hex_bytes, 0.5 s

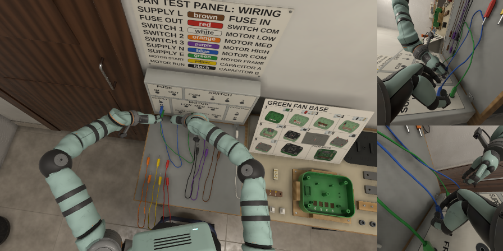R -49 1092 450, 7 87 49, -99 0 14, 0, tips 17 29 90, 16 47 92, 6 38 53. L -156 1041 436, 22 83 52, -98 17 14, 10, tips 14 -23 91, 14 -56 92, 5 -36 62. Base. Camera 1146, 0 93 36, 100 0 0

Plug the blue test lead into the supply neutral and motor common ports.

85180C7DE800800800FFF80E8287E480C7D97D78008008007FD7FF806800800800DE7800800800800800800800800800800800800
